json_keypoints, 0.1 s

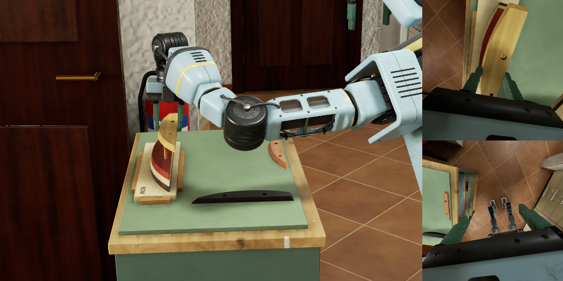R 432 22 332, 0 0 -100, 0 -100 0, 110. L 426 654 139, 3 7 -100, -42 -90 -8, 47. Base. Camera -1172 1282 737, 85 -40 -35, -44 -90 -3
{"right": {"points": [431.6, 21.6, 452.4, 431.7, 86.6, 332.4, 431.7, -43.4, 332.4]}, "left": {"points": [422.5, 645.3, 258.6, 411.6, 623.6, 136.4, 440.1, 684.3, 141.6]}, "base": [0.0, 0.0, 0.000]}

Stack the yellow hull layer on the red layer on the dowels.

{"right": {"points": [431.2, 21.5, 452.8, 431.3, 86.6, 332.9, 431.4, -43.4, 332.8]}, "left": {"points": [428.2, 655.3, 256.2, 420.1, 640.9, 133.7, 444.7, 693.9, 140.0]}}
